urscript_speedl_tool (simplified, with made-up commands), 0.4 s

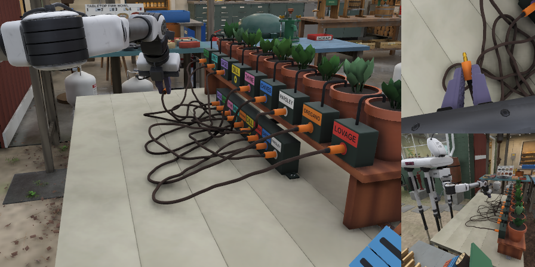R -106 282 1101, 8 84 53, 99 0 -14, 12. Base. Camera 388, 0 36 93, 100 0 0

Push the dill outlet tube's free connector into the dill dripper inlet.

speedl(in_tool([0.022, 0.128, -0.018, -0.56, 0.00, 0.88]), a=5)
rq_move(254)
set_base([0.000, 0.000, 0.000])
